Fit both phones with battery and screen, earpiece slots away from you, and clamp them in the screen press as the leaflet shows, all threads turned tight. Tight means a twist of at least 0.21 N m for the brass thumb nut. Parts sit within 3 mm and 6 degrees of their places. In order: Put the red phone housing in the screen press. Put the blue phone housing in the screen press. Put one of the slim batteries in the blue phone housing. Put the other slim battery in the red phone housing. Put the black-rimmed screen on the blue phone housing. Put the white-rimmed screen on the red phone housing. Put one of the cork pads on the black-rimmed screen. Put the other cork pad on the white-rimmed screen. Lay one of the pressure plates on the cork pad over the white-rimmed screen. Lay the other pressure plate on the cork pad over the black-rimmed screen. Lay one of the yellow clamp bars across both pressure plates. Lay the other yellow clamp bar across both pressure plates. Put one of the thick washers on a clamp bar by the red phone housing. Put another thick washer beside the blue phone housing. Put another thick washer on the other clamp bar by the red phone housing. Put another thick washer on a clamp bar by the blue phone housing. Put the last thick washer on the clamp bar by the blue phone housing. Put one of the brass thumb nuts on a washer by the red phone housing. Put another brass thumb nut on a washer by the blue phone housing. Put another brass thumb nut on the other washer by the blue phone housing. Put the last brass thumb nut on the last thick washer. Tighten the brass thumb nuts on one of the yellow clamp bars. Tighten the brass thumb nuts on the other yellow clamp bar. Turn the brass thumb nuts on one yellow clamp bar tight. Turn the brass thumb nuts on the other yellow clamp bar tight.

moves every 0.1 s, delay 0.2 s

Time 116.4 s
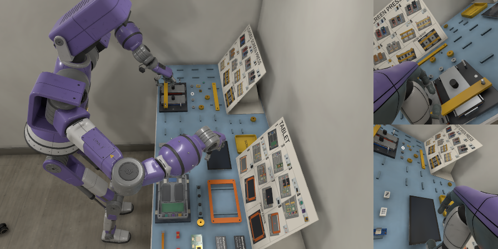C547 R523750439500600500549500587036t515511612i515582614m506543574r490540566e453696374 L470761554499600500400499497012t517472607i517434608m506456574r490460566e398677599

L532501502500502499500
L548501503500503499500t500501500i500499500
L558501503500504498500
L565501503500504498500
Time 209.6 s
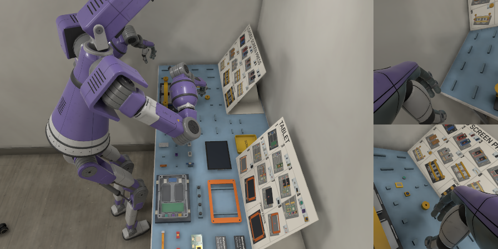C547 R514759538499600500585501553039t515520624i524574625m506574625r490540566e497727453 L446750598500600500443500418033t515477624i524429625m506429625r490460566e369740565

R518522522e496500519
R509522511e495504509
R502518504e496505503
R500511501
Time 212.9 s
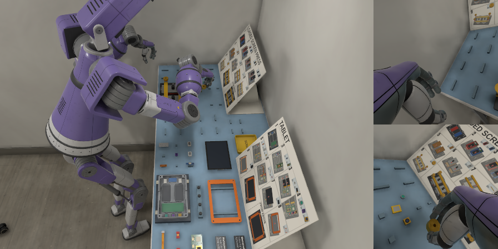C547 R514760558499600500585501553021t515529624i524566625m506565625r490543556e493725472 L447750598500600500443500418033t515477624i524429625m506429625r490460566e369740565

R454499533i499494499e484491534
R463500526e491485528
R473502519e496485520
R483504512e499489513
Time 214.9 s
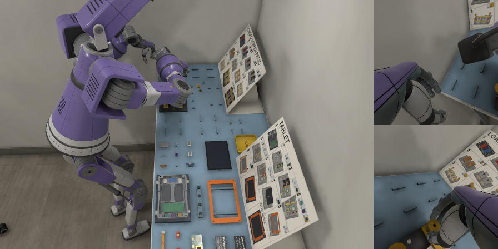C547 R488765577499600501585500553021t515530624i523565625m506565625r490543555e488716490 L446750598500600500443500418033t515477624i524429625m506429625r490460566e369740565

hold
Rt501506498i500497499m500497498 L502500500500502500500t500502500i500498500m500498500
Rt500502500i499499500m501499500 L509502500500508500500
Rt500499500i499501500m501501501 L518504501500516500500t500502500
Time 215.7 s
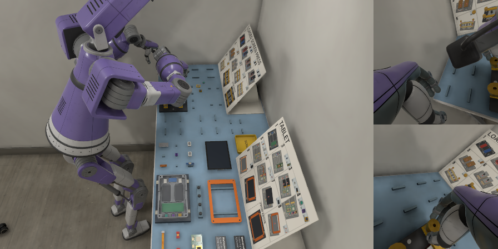C547 R488765577499600501585500553024t515528624i523567625m506567626r490543555e488715490 L455751598499600500424500435037t515479624i524427625m506427625r490460566e371737571

R502472466500495499500t500493500i500507500m500506500r500498505 L531505493500532499500
R503485442499491500500i500505500r500499505 L530506487499533499500
R504494430499489500500r500499505e533505437 L527505482499532500500
R503498427499489500500r500499505e529502432 L526505479500532500500
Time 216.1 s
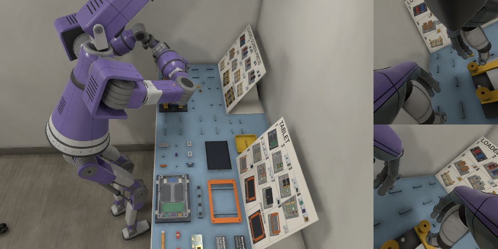C547 R488756569500600501582499557034t515523624i523573625m507572626r490542558e498713480 L467754597499600501404499474037t515479624i524427625m506427625r490460566e378733578

R503500428499489500500r500499505e523498429 L525505477500532499500
R502505434498490501500r500499504e515497432 L524505476499531499500
R502514451498493501500 L524504476499530500500
R502523469499495501500 L523506477500530500500
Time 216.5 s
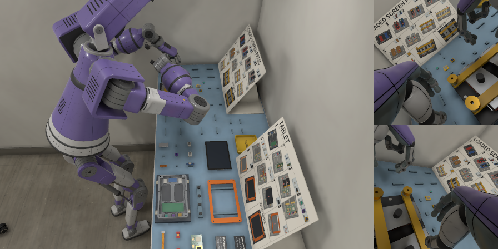C547 R489754540501600501573499569037t515521624i523574625m507573625r490541565e507713452 L478756588500600500402500519037t515479624i524427625m506427625r490460566e388731582

R501526488 L520510481500526500500
R500523496 L516514484500521500500
R500513500 L509517490500513500500
L504517496
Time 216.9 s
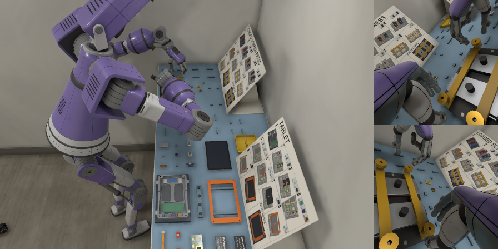C547 R490763529500600500568500573037t515521624i523574625m507573625r490540566e506716442 L487760579499600500417499555037t515479624i524427625m506427625r490460566e400730582

L501512499
L500504500500500499500
hold
hold
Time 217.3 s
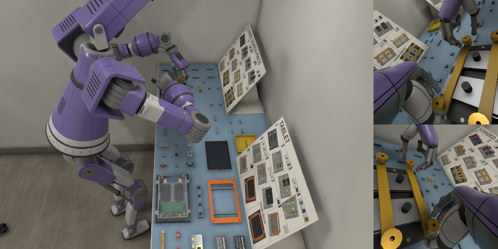C547 R490765529500600500568500573037t515521624i523574625m507573625r490540566e506716442 L488765577500600500421499561037t515479624i524427625m506427625r490460566e401731581

hold
Re490515496
Re479530493
R499500500e472536493
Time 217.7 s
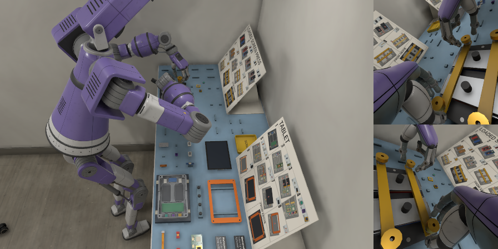C547 R490765529500600500568500573037t515521624i523574625m507573625r490540566e504718441 L488765577500600501421500562037t515479624i524427625m506427625r490460566e401731581

Re469535495
Re466534497
Re463532499
R500500501500500499500e461530502
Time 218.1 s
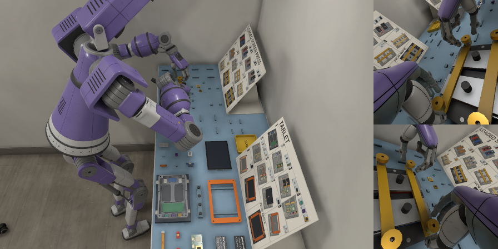C547 R490765529499600500568501573037t515521624i523574625m507573625r490540566e492732439 L488765577500600501421500561037t515479624i524427625m506427625r490460566e401731581

Re459528504
Re457527507
Re454524509
Re457519511
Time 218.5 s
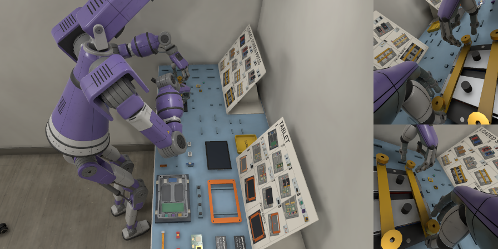C547 R490765529499600500568501573037t515521624i523574625m507573625r490540566e476744441 L488765577500600500421500561037t515479624i524427625m506427625r490460566e401731581

hold
hold
hold
hold
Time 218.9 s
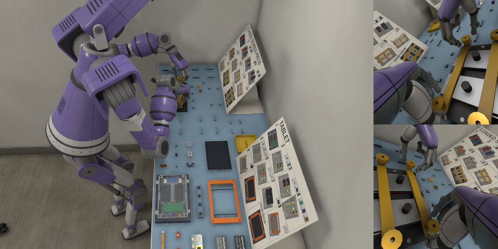C547 R490765529500600500568501573037t515521624i523574625m507573625r490540566e465749444 L488765577500600500421500561037t515479624i524427625m506427625r490460566e401731581

hold
R493500506 L506500509499500501500
R487500509 L509500517
R486500502e497501500 L501500516
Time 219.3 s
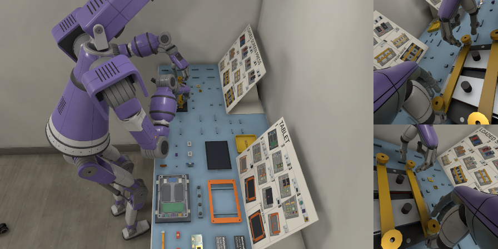C547 R489765530500600500568500573037t515521624i523574625m507573625r490540566e465749444 L489765578500600500421500561037t515479624i524427625m506427625r490460566e402731581

R490500489e498501488 L488500509
R497500484e500500484 L484499500
R505501485e502499486 L486500493
R509501487m498490498e504498487 L487501489i500508499
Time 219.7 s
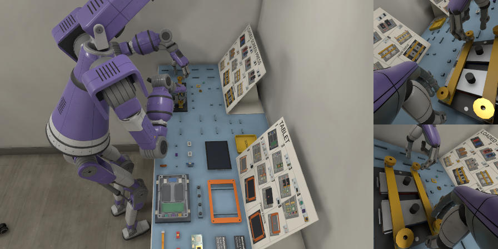C547 R485765528500600500568500573042t515521624i523574625m508581627r490540566e463749442 L487765582500600500421500561041t515479624i524420626m506427625r490460566e400730583

R511501487i500498500m498488498e504498488 L488500488i500510499
R512501488i499493499m499488497e505498489 L489501486i499511499e491506495
R513501491i498489499e506498492 L492501485i499508499m501508499
R511501504i498488499m500501500e507499505 L504501488i500501500m501510498
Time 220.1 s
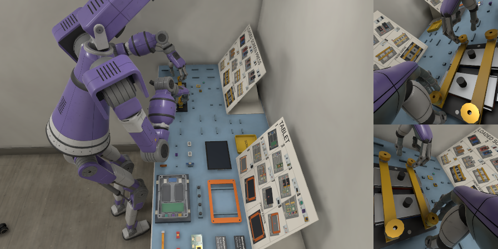C547 R490765524500600500568500573041t515521624i525582626m506571625r490540566e465748438 L484765578500600500421500561041t515480624i524428625m506419626r490460566e396731581

R505500518i498489499m500504501e505500518 L518500496i500497501m500508499
R491500525i499494499 L524500512m500503500
R479500520i500499500 L518500524m500499500
R478500504i501504500 L502500522m500497500
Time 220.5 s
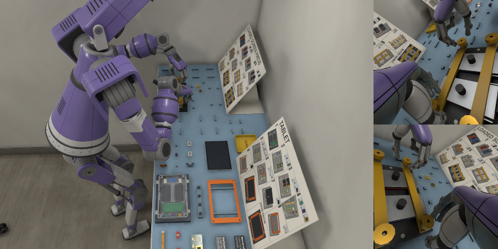C547 R491765529500600500568501573035t515521624i523569625m506573625r490540566e467748443 L489765577499600500421500561036t515480624i523428626m506430625r490460566e402732580

R485500490i501505501 L489500512
R497500484 L484500501
R505501485 L486500493
R510501486m500490499 L487501489
